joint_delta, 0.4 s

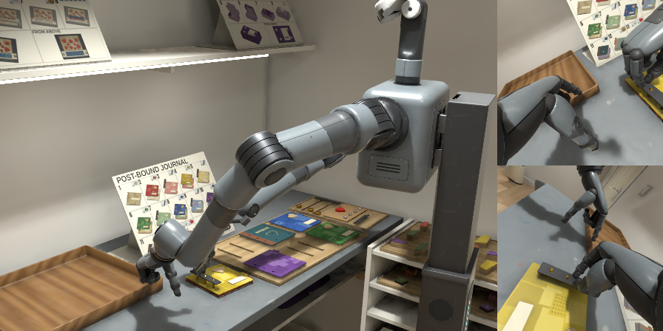R joints 52 8 -77 65 47 -34 13, 536 184 51, 0 5 -100, 48 87 5, 0, tips 16 36 123, 24 52 125, 6 44 64, -14 42 56. L joints 52 75 -102 86 21 6 85, 558 338 66, -5 -24 -97, -98 21 0, 64, tips 17 8 123, 29 -101 125, 6 -44 75, -13 -40 67. Torso joints 779. Base. Camera -269 1542 806, 42 -87 -27, -90 -44 3

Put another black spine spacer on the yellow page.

R495487491471511512488510t501491500i501514500m500499510r500498507 L508498491495502504504500t500500501i500501501m500500500r500500500 T498 B500500500
